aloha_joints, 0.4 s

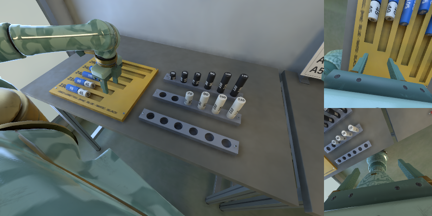R joints 139 28 -93 101 -95 123 -148, 399 -100 354, 0 0 -100, 0 -100 0, 110. L joints 93 91 -90 124 116 -116 -3, 347 469 81, -6 22 -97, 97 26 0, 56. Torso joints 286. Base. Head 38 52. Camera 146 46 465, 49 38 -79, 61 -79 0
[1.625, 1.590, -1.571, 2.164, 2.026, -2.021, -0.060, 0.51, 2.434, 0.497, -1.620, 1.756, -1.658, 2.150, -2.590, 1.00, 0.286, 0.000, 0.000, 0.000, 0.661, 0.906]

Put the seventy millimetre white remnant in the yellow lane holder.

[1.608, 1.475, -1.520, 2.076, 2.107, -1.733, -0.183, 0.51, 2.433, 0.497, -1.620, 1.755, -1.658, 2.150, -2.590, 1.00, 0.286, 0.000, 0.000, 0.000, 0.660, 0.906]
